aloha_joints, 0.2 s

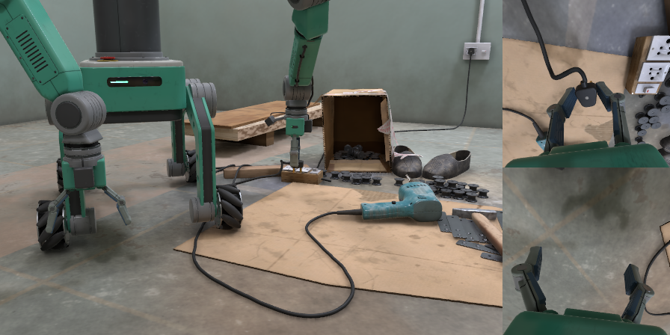R joints 51 -4 36 42 93 29 -116, 384 -112 99, 0 0 -100, 0 100 0, 116. L joints 40 17 -7 83 -25 46 76, 4 461 102, -1 0 -100, -89 46 0, 34. Torso joints 6. Base. Camera 1260 -62 418, -93 28 -24, 29 96 0
[0.696, 0.297, -0.131, 1.448, -0.443, 0.804, 1.319, 0.29, 0.884, -0.062, 0.633, 0.733, 1.617, 0.512, -2.020, 1.00, 0.006, 0.000, 0.000, 0.000]

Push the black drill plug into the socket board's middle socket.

[0.586, 0.333, -0.159, 1.378, -0.490, 0.866, 1.294, 0.00, 0.884, -0.062, 0.633, 0.733, 1.617, 0.512, -2.020, 1.00, 0.006, 0.000, 0.000, 0.000]
